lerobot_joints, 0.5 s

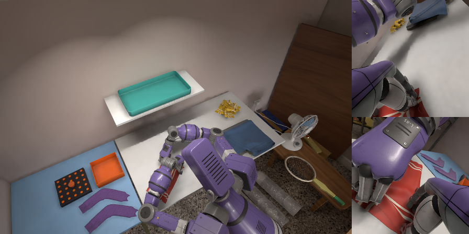R joints 106 46 -61 90 103 -79 -52, 552 -145 16, 2 0 -100, 1 100 0, 33, tips 15 23 124, 21 71 125, 4 71 125, -13 72 122. L joints 113 14 -76 101 80 -65 -5, 447 -144 17, 1 0 -100, -2 100 0, 0, tips 15 -42 124, 21 -53 126, 2 -50 125, -13 -47 121. Torso joints 239. Base. Camera 45 470 1329, 38 -56 -74, -85 -53 -3
{"right_j1.pos": 106.1, "right_j2.pos": 46.3, "right_j3.pos": -60.7, "right_j4.pos": 89.5, "right_j5.pos": 103.2, "right_j6.pos": -78.6, "right_j7.pos": -51.5, "right_grip.pos": 34, "right_thumb_x.pos": 15.4, "right_thumb_y.pos": 23.5, "right_thumb_z.pos": 124.4, "right_index_x.pos": 21.4, "right_index_y.pos": 71.1, "right_index_z.pos": 125.1, "right_middle_x.pos": 3.7, "right_middle_y.pos": 71.3, "right_middle_z.pos": 125.1, "right_ring_x.pos": -12.8, "right_ring_y.pos": 71.8, "right_ring_z.pos": 121.7, "left_j1.pos": 113.0, "left_j2.pos": 13.8, "left_j3.pos": -76.4, "left_j4.pos": 101.2, "left_j5.pos": 80.0, "left_j6.pos": -65.2, "left_j7.pos": -4.8, "left_grip.pos": 0, "left_thumb_x.pos": 14.7, "left_thumb_y.pos": -41.6, "left_thumb_z.pos": 124.5, "left_index_x.pos": 20.9, "left_index_y.pos": -53.5, "left_index_z.pos": 125.7, "left_middle_x.pos": 1.5, "left_middle_y.pos": -49.8, "left_middle_z.pos": 125.0, "left_ring_x.pos": -12.7, "left_ring_y.pos": -47.3, "left_ring_z.pos": 121.4, "t1.pos": 238.6, "forward.pos": 0.0, "left.pos": 0.0, "turn_left.pos": 0.0}

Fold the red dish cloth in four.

{"right_j1.pos": 106.0, "right_j2.pos": 46.1, "right_j3.pos": -60.7, "right_j4.pos": 89.3, "right_j5.pos": 103.3, "right_j6.pos": -78.6, "right_j7.pos": -51.6, "right_grip.pos": 33, "right_thumb_x.pos": 15.3, "right_thumb_y.pos": 24.5, "right_thumb_z.pos": 124.4, "right_index_x.pos": 21.4, "right_index_y.pos": 71.2, "right_index_z.pos": 125.1, "right_middle_x.pos": 3.8, "right_middle_y.pos": 71.1, "right_middle_z.pos": 125.3, "right_ring_x.pos": -12.7, "right_ring_y.pos": 71.9, "right_ring_z.pos": 121.7, "left_j1.pos": 112.9, "left_j2.pos": 13.8, "left_j3.pos": -76.6, "left_j4.pos": 101.0, "left_j5.pos": 79.8, "left_j6.pos": -65.2, "left_j7.pos": -5.0, "left_grip.pos": 0, "left_thumb_x.pos": 20.4, "left_thumb_y.pos": -80.9, "left_thumb_z.pos": 102.4, "left_index_x.pos": 18.9, "left_index_y.pos": -29.5, "left_index_z.pos": 113.7, "left_middle_x.pos": 4.9, "left_middle_y.pos": -37.8, "left_middle_z.pos": 118.8, "left_ring_x.pos": -12.7, "left_ring_y.pos": -47.9, "left_ring_z.pos": 121.4, "t1.pos": 238.4, "forward.pos": -0.1, "left.pos": -0.1, "turn_left.pos": 0.0}
